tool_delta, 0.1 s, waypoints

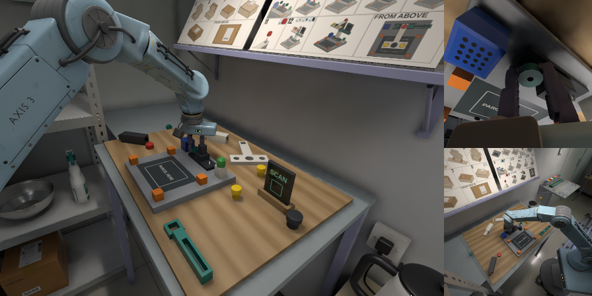R -84 327 656, 0 100 0, 100 0 -8, 26. Camera 392, 2 44 90, 100 -5 0

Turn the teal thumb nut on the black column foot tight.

R499500500500500499497
